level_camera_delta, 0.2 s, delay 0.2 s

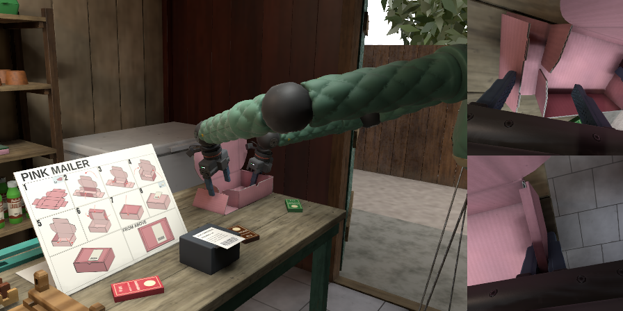R 92 518 1661, -22 96 17, 60 0 80, 9. L -40 459 1457, 19 95 26, 56 -32 76, 84. Base. Camera 538, 0 23 97, 100 -2 0

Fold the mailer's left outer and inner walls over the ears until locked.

R500506500500500499491 L489509486503500498470 B500500500
